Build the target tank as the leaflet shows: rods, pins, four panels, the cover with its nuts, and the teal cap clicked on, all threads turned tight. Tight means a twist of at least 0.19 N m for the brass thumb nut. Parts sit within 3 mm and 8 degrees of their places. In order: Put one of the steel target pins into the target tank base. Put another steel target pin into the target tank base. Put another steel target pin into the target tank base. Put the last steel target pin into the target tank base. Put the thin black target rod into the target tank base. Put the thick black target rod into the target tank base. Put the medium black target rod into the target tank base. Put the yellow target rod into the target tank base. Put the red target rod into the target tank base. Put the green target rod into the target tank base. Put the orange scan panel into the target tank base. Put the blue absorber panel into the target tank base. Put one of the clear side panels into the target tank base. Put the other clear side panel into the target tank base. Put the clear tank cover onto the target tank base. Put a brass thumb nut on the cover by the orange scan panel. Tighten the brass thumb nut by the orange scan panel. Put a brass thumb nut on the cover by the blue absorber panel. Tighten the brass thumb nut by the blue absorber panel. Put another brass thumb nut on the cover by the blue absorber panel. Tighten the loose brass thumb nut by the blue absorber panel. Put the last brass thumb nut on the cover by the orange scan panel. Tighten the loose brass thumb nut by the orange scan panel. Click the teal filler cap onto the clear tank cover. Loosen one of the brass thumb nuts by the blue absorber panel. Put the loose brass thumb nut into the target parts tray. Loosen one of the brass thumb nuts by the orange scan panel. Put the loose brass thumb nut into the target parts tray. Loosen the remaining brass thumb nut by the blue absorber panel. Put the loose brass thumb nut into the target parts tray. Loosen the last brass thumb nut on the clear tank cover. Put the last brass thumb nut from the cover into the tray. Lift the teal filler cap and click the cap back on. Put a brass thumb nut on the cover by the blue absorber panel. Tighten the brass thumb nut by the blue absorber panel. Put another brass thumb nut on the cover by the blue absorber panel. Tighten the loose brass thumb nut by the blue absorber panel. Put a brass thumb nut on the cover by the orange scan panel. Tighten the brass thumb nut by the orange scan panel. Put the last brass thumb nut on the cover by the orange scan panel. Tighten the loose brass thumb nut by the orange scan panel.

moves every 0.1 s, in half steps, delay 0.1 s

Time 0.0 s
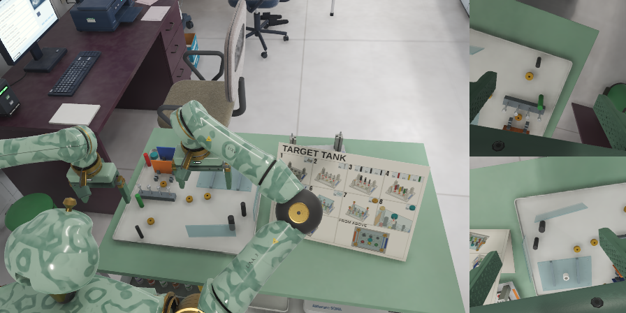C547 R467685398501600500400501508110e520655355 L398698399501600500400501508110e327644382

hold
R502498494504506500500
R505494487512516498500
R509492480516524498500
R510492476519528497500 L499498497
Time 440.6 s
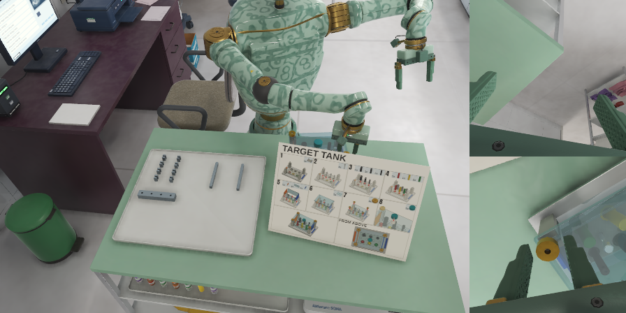C547 R576740466499600499410499543036e511688498 L644710520511592463596500528110e664675607

R500498500500610500500
R500498500502612501500
R499498502503612499500
R499498502500612500500
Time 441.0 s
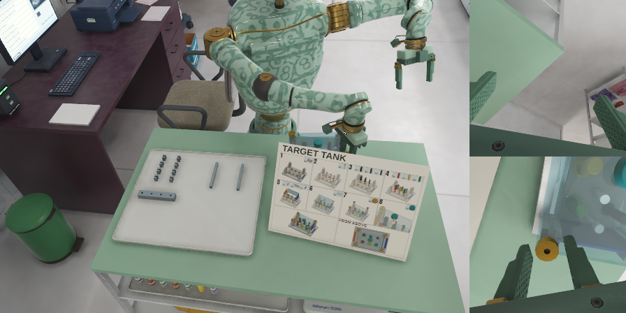C547 R576740466498600499471500596036e512685498 L644710520511592463596500528110e663675607

R499500502500612500500e499482497
R499500502500610500500
R498498499500610500500
R500496500500610500500
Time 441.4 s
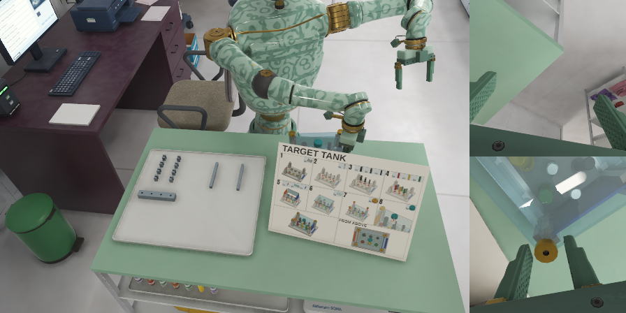C547 R576740466498600499552502586036e511682497 L644710520511592463596500528110e664675607

R499498502501610498500
R499500502501612498500
R498500499500610500500
R499498502502608501500e507480505
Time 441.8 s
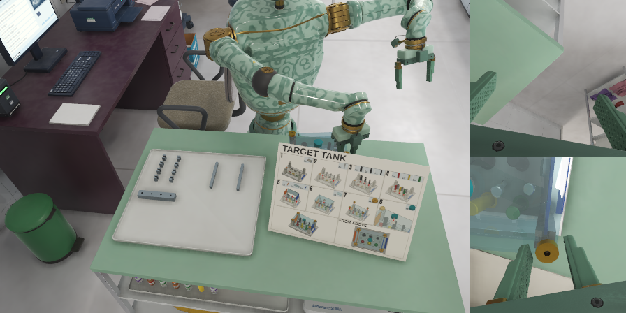C547 R576740466499600499598502519036e511679497 L644710520511592463596500528110e664675607

R499498502500600500500
R499498502500588500500
R499500502501576498500
R500498500500556500500
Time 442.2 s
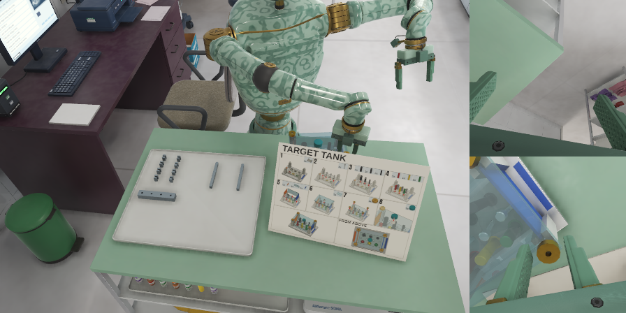C547 R576740466498600499587501451036e512676498 L644710520511592463596500528110e664675607

R500498500500538500500
R499500502500520500500
hold
hold
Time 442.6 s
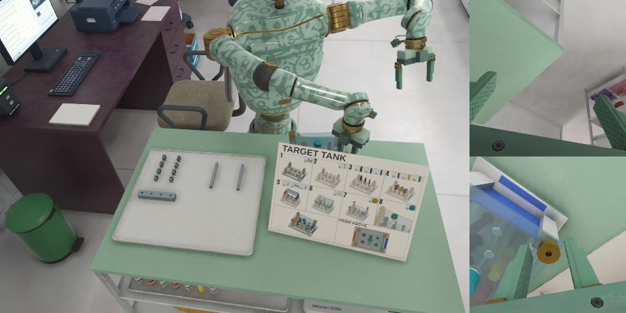C547 R576740466498600499572501431036e512675498 L644710520511592462596500528110e664675607

R500498500500500500464
hold
hold
hold
R499498502500492500500
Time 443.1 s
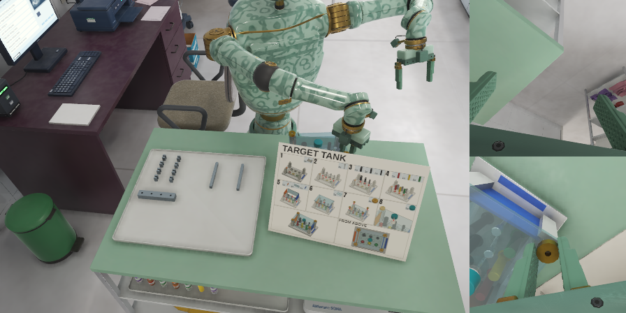C547 R576740466498600499572501430023e512675498 L644710520511592463596500528110e664675607

R497498501500454500500
R498498499500414500500
R498498499500396500500e498510499
R498498499500392500500
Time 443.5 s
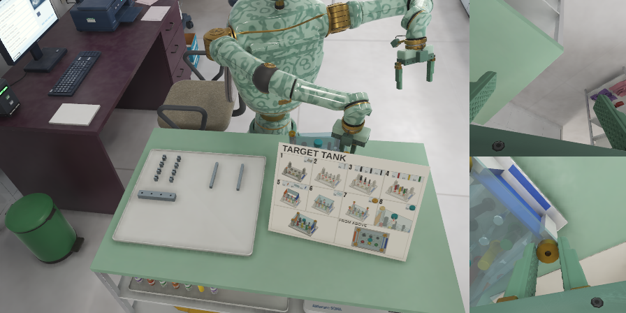C547 R576740466498600499591501458023e512676498 L644710520510592463596500528110e664675607

R499498502500390500500
R500498500500392500500
R500498500500392500500
R500498500500392500500
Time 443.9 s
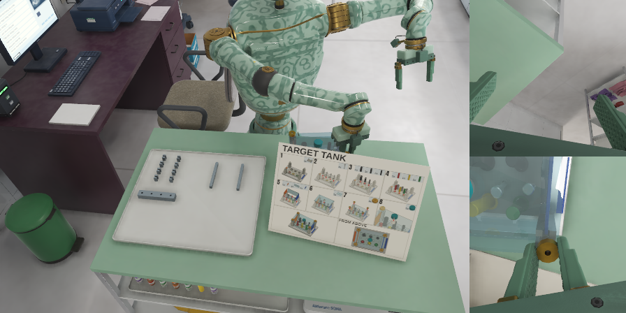C547 R576740466498600500593502537022e511679497 L644710520510592463596500528110e664675607

R500498500500392500500e497508501
R500498500498392499500
R500498500500390500500
R500498500500390500500
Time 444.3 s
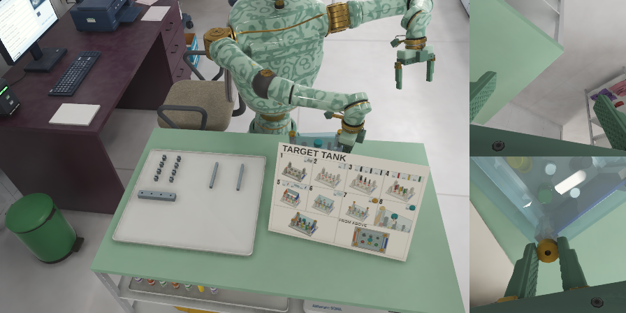C547 R576740466498600499538501593022e511682497 L644710520511592462596500528110e664675607

R499498502499390497500
R501498503501392498500
R501498503500392500500
R501498503498392499500e503504499
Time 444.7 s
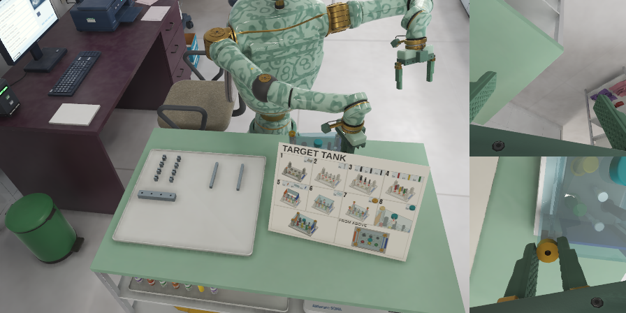C547 R576740466498600500458500591022e511685497 L644710520510592463596500528110e664675607

R499498502500390500500
R499498502500392500500
R499498502498392499500
R499498502500392500500
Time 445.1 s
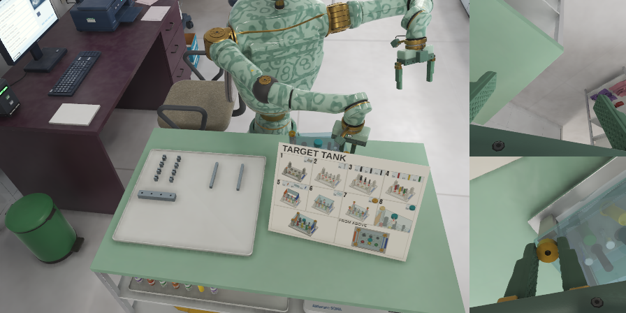C547 R576740466498600500405498532022e511687497 L644710520510592463596500528110e664675607

R499498502500400500500
R499498502500410500500
R499498502500424500500
R499498502500442500500
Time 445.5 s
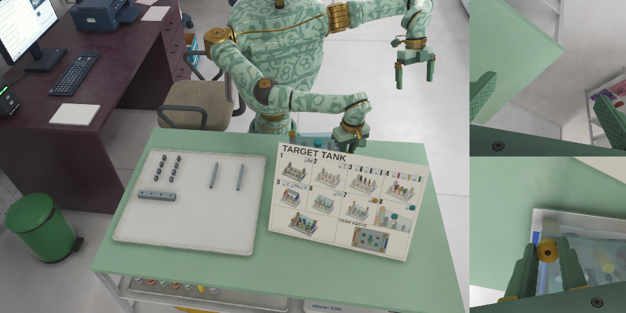C547 R576740466498600499409498459022e512689498 L644710520510592463596500528110e664675607

R499496502500468500500
R499494502500490500500
hold
hold
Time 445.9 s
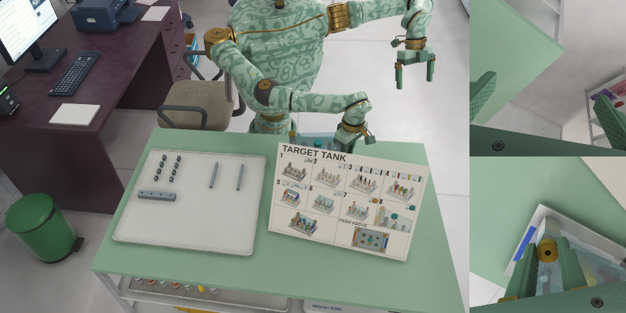C547 R576740466498600499423498436022e512690498 L644710520510592463596500528110e664675607

hold
R499486502
R497472503500502500500
R492462508500508500500e485476489
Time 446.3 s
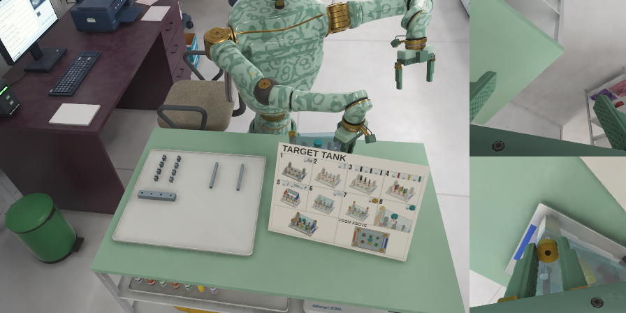C547 R576738466498600499423498436022e512690498 L644710520510592463596500528110e664675607

R484462513500514500500
R468474523500520500500
R452490536503522499500
R432498547503528499500
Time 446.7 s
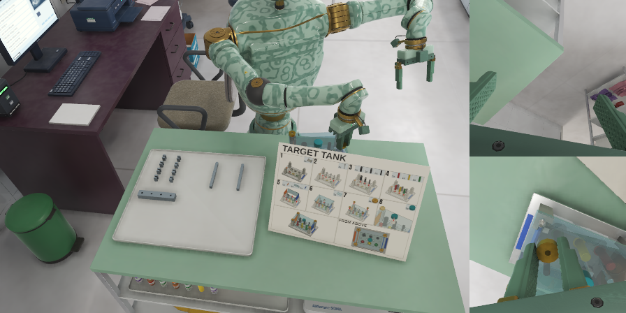C547 R572731470499600498416498446022e506686494 L644710520510592462596501528110e664675607

R416500553504534502500
R406500553504536502500
R402500547504536502500
R399500537504536502500
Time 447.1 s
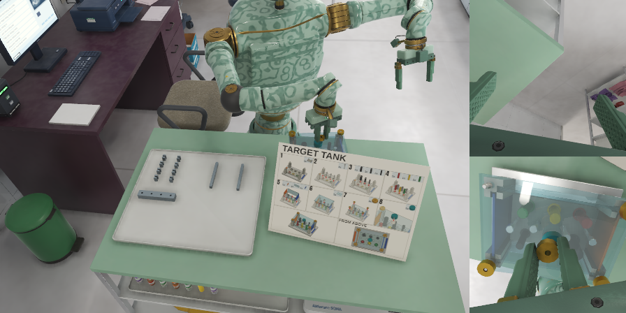C547 R554732480500600499405499468022e485686487 L644710520510592462596501528110e664675607

R399500529504536502500
R396500521504538502500
R394500514501538503500
R394500505501536503500
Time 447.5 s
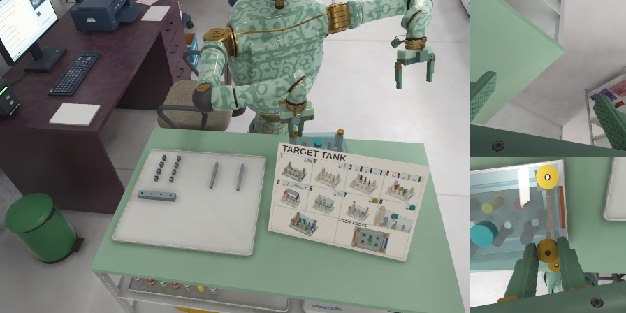C547 R532732486500600500400500494022e462683486 L644710520510592462596501528110e664675607

R395498497502536501500
R397500491502536501500
R401506488502536501500
R411526488500536500500
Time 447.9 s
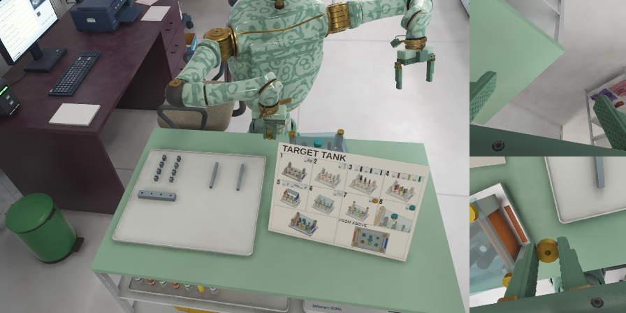C547 R510732485500600500402500521022e440681491 L644710520510592462596501528110e664675607

R426550490500536500500
R453572493500534500500
R478586495500532500500
R494588498499528502500
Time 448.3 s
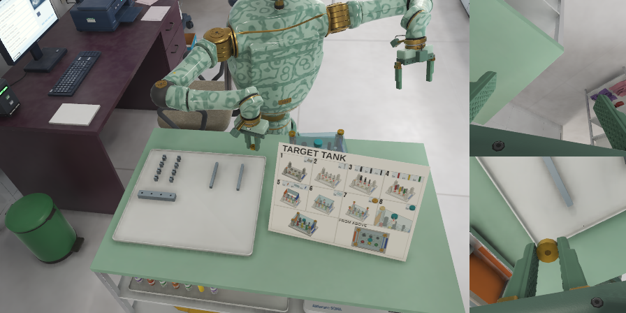C547 R497744483500600500411500545022e426686499 L643710520510592462596500528110e664675607

R500582500500522500500
R502562501498512499500
R500540500498504499500
R500520500
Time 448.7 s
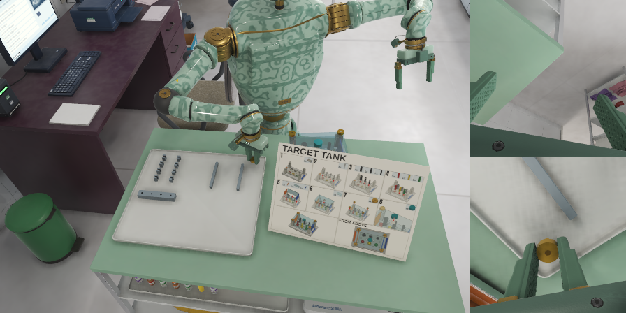C547 R496760483500600500418500557022e427694500 L644710520511592463596500528110e664675607

hold
hold
R500506500
R500516500
R500516500
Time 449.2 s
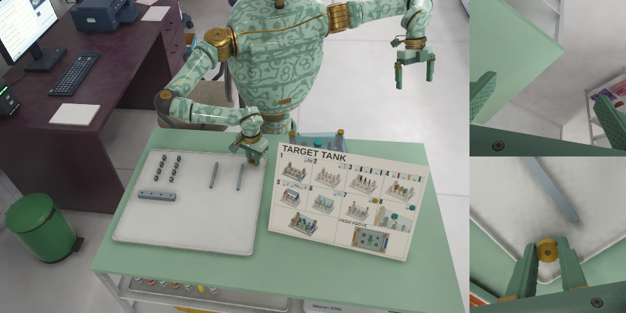C547 R496762483500600500418500557022e427696500 L644710520511592462596500528110e664675607

R500510500
hold
R500502500500500500515
hold
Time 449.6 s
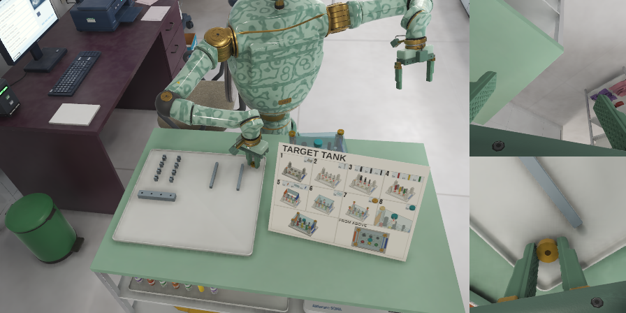C547 R496764483500600500418500557022e427697500 L644710520511592462596500528110e664675607

hold
hold
R499496502
R499482502
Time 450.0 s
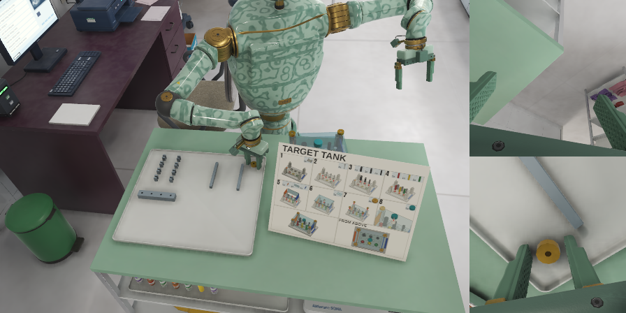C547 R496765483500600500418500557037e427697500 L644710520511592463596500528110e664675607

R499464502500502500500
R499438502500508500500
R499416502500516500500
R502404501502524501500
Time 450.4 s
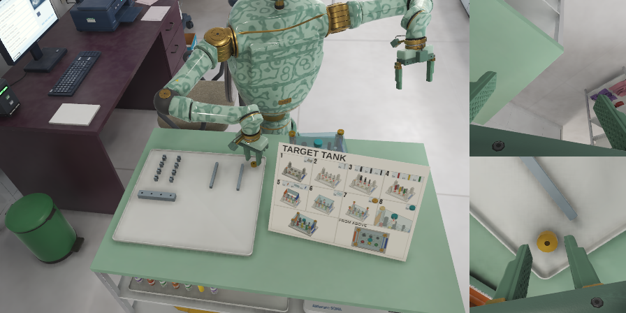C547 R496757483500600500419500559037e426694500 L644710520511592463596500528110e664675607

R507402499502526501500
R528414490502526501500
R550430480502526501500
R573458470502526501500
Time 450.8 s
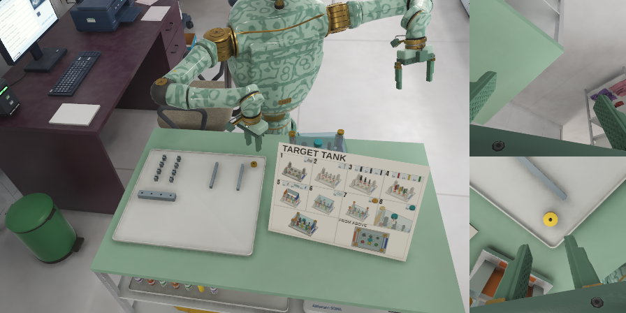C547 R499737482500600500431500573037e428682497 L643710520511592462596500528110e664675607

R587484463500526500500
R594496462501526498500
R594498462501526498500
R582498465498524499500
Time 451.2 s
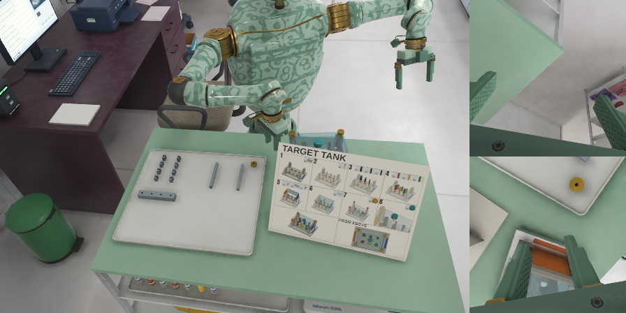C547 R516732474500600501447499585037e446677489 L644710520511592463596500528110e664675607

R566502472498520499500
R542510483499514497500
R521518492499516497500
R508512497500550500500
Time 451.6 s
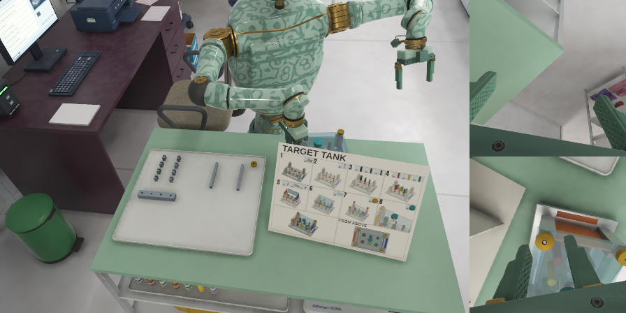C547 R531733468499600501460499592037e461677486 L644710520511592463596500528110e664675607

R503504499500586500500
R500500500501604498500
R499500502503608499500
R499498502502608501500
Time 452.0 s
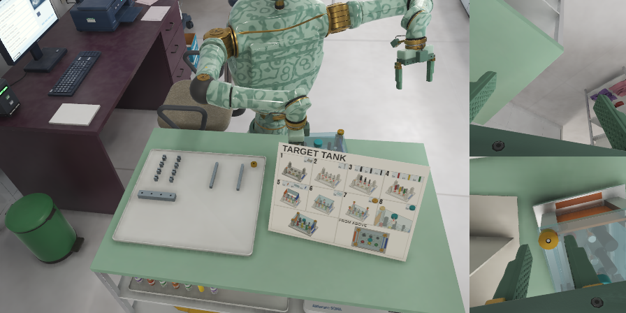C547 R532735468500600500513500599037e462673486 L644710520511592462596500528110e664675607

R500498500502608501500
R500498500502606501500
R499498502503606499500
R499498502503604499500
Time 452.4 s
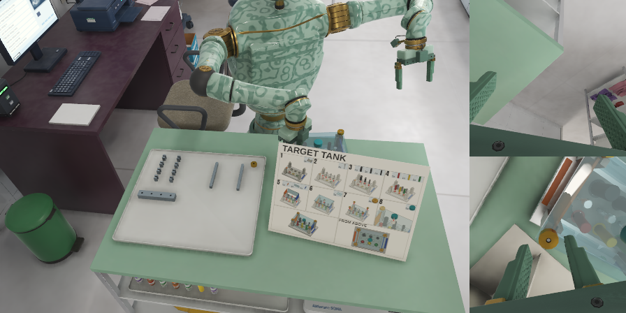C547 R532735468499600500581500559037e463667487 L644710520511592463596500528110e664675607

R500500500502600501500
R502500501502588501500
R501500503500574500500
R499498502500554500500
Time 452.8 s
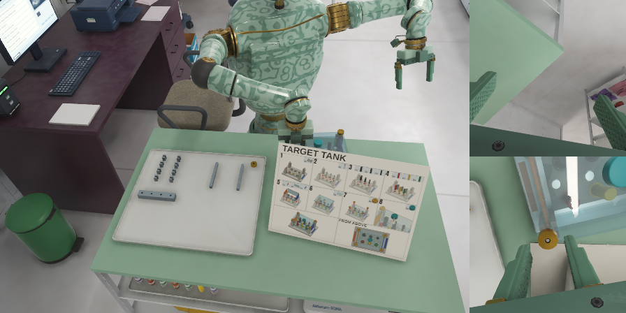C547 R532735468500600501599500489037e465660488 L644710520511592463596500528110e664675607

R497498501500536500500
R500498500500518500500
R500500500500506500500
hold
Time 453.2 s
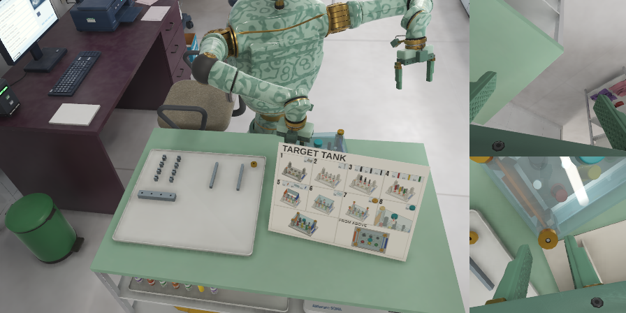C547 R532735468500600500592500460037e466657489 L644710520511592463596500528110e664675607

hold
R499508502
R499518502501500503500
R499522502
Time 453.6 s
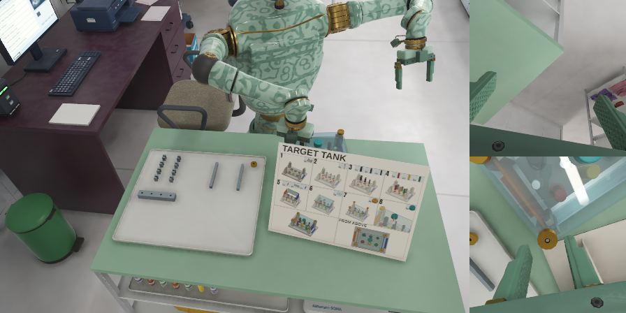C547 R532735468500600500592500460037e466658489 L644710520511592462596500528110e664675607

R499520502
R499518502
R500514500
R500508500
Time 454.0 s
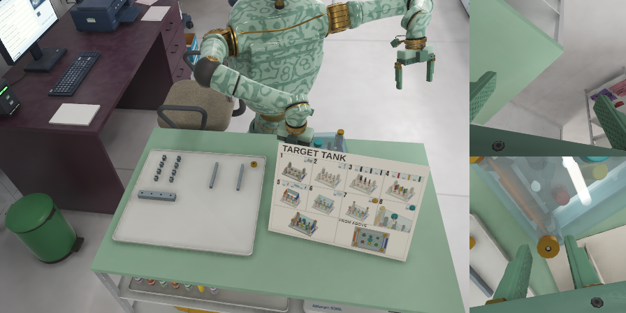C547 R532740468499600501592502460037e467660488 L644710520511592463596500528110e664675607

hold
hold
R499498502500500500463
hold
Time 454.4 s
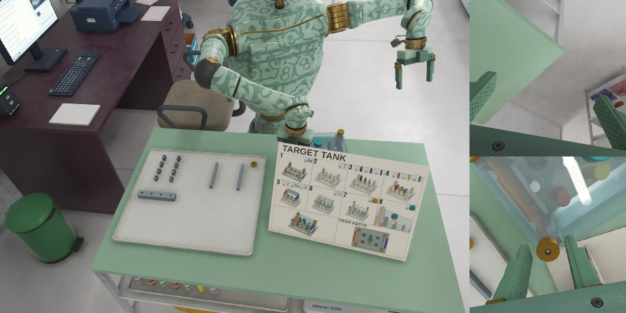C547 R532741468498600501592502460037e467661488 L644710520511592463596500528110e664675607

hold
hold
R499500502500492500500
R499500502500458500500
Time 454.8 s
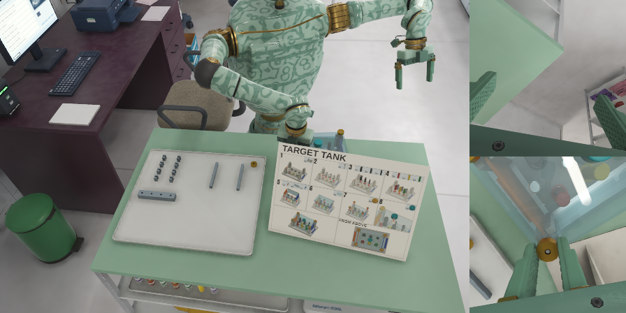C547 R532741468499600501592502460022e467661488 L644710520511592463596500528110e664675607

R499500502500422500500
R498500499500404500500
R500498500500400500500
R500498500499402497500
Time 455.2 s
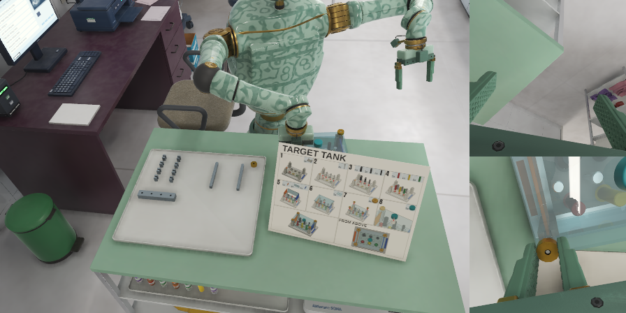C547 R532741468498600501600502507022e466665487 L644710520510592463596500528110e664675607

R500498500499402497500
R500498500501400498500
R500498500500402500500
R500498500500402500500
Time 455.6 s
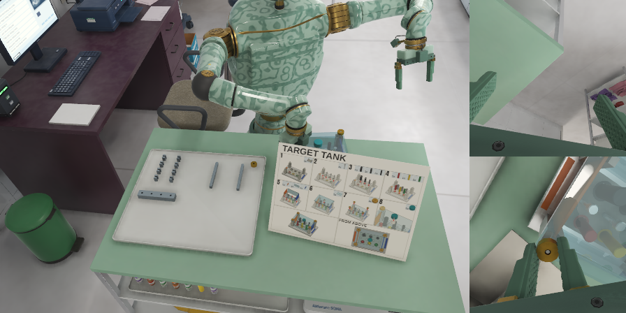C547 R532741468498600501568501573022e464672486 L644710520510592463596500528110e664675607

R500498500499402497500
R500498500499402497500
R500498500500402500500
R499498502500412500500
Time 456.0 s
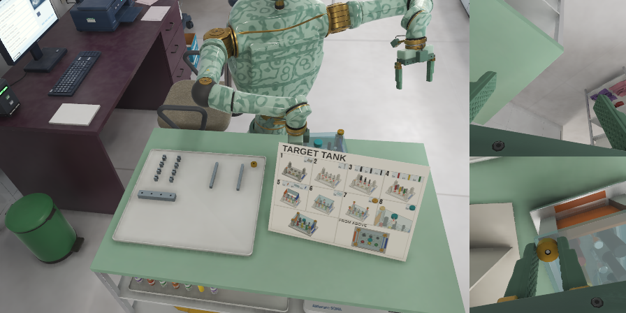C547 R532741468499600501501499600022e463678486 L644710520510592463596500528110e664675607

R499498502498420499500
R499498502498432499500
R499498502501448498500
R499498502501470498500
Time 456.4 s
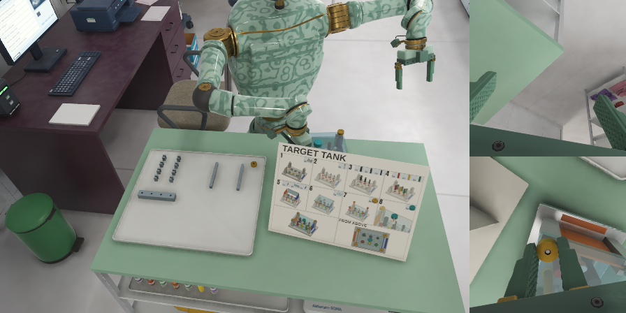C547 R532741468498600500445499583022e463683486 L644710520510592463596500528110e664675607

hold
hold
hold
hold
R499498502500500500514
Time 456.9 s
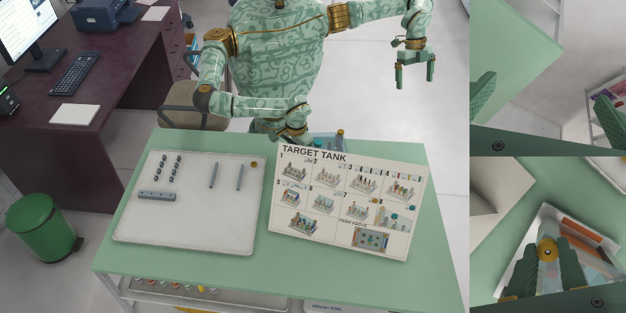C547 R532741468499600501434498575022e463684486 L644710520510592463596500528110e664675607

hold
hold
R500500500
R500500500500524500500
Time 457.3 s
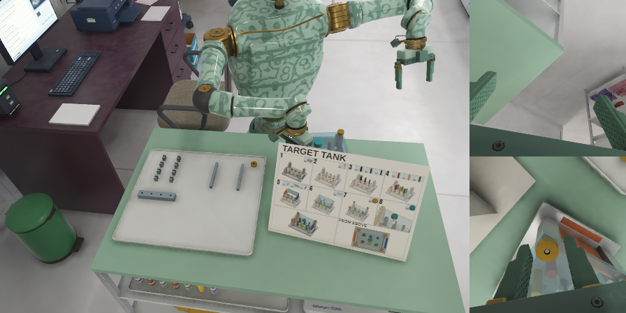C547 R532741468498600501434498575036e463684486 L644710520511592463596500528110e664675607

R500500500500566500500
R499498502500596500500
R499498502500606500500
R499498502500606500500
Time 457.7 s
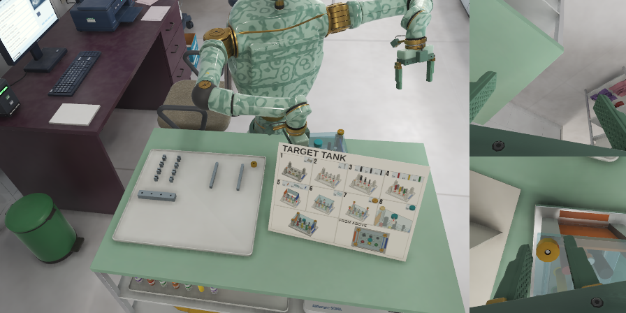C547 R532741468499600500480499598036e463680486 L644710520511592463596500528110e664675607

R502500501502606501500
R502500501502606501500
R499498502500606500500
R499498502500606500500
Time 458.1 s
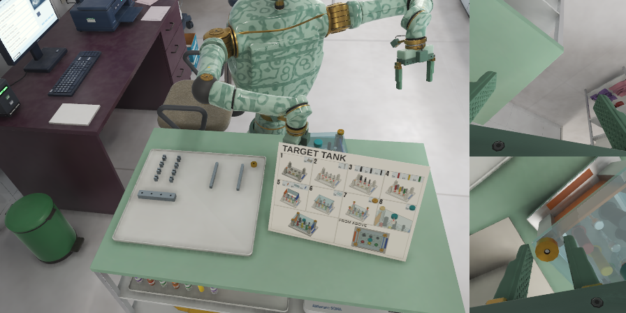C547 R532741468499600500556500583036e464674486 L644710520511592463596500528110e664675607

R499498502502608501500
R500498500502606501500
R500498500500604500500
R499500502500604500500
